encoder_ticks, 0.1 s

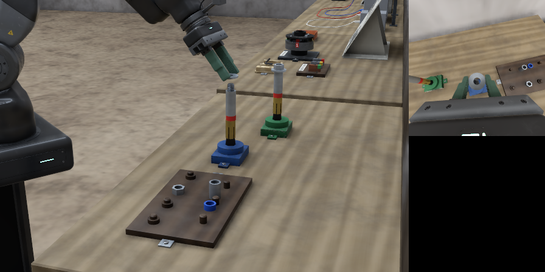R joints -65 29 106 -60 25 -92, 385 436 216, 54 29 -79, 48 -88 0, 38. Torso joints 501. Camera 1432 -344 538, -78 53 -34, 56 83 -1
1304,2373,3259,1363,2333,1003,38,501

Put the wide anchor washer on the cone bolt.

1297,2381,3256,1364,2325,1001,0,501
